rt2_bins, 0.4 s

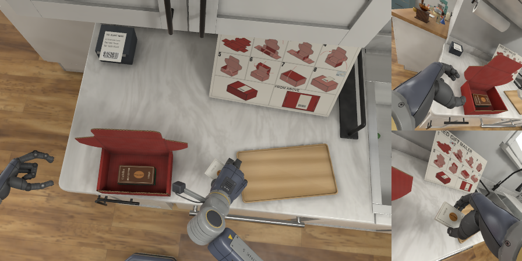R 552 -262 1044, 23 1 -97, 84 -50 20, 51, tips 15 12 124, 23 78 125, 6 78 125, -10 42 56, -22 42 51. L 501 228 1081, 21 -86 -47, -96 -26 4, 52, tips 15 -13 124, 24 -80 125, 7 -81 125, -10 -40 66, -22 -39 59. Base. Camera 381 -195 1990, 30 3 -95, 11 -99 1

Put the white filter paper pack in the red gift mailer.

0 120 201 128 118 136 186 158 128 128 128 128 128 128 128 128 128 128 128 128 128 128 128 128 128 128 128 128 128 117 128 128 128 128 128 128 128 128 128 128 128 128 128 128 128 128 128 128
